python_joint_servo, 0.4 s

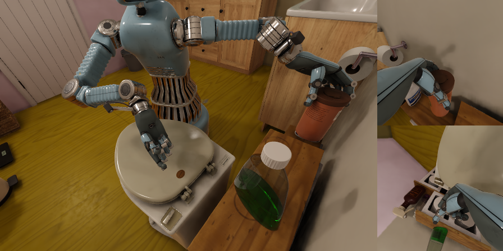R joints 89 28 -59 106 -157 62 49, 675 213 160, 67 68 28, 19 20 -96, 16, tips 17 61 127, 16 117 128, 6 70 81, -9 63 71, -21 61 63. L joints -30 71 70 122 40 -92 129, 438 650 244, 62 10 -78, 28 -95 11, 87, tips 15 -36 129, 25 -138 127, 6 -141 127, -12 -139 123, -27 -135 106. Torso joints 32. Camera 927 392 550, -70 -24 -68, -26 96 -7
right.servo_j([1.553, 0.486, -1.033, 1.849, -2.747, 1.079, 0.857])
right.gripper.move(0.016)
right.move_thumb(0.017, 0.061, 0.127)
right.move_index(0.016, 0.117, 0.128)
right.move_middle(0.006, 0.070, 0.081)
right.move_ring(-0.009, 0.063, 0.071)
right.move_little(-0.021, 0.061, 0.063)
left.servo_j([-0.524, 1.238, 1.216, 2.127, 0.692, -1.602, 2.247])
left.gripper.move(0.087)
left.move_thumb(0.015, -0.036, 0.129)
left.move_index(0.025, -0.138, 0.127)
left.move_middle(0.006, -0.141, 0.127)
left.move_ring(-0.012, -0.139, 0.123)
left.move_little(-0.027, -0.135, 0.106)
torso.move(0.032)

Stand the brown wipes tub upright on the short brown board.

right.servo_j([1.568, 0.490, -1.025, 1.863, -2.739, 1.097, 0.857])
right.gripper.move(0.015)
right.move_thumb(0.016, 0.061, 0.127)
right.move_middle(0.007, 0.069, 0.081)
right.move_little(-0.019, 0.060, 0.062)
left.servo_j([-0.535, 1.313, 1.341, 2.106, 0.771, -1.688, 2.224])
left.gripper.move(0.072)
left.move_thumb(0.016, -0.045, 0.130)
left.move_index(0.024, -0.129, 0.128)
left.move_middle(0.006, -0.134, 0.127)
left.move_ring(-0.011, -0.138, 0.123)
left.move_little(-0.027, -0.136, 0.106)
torso.move(0.026)
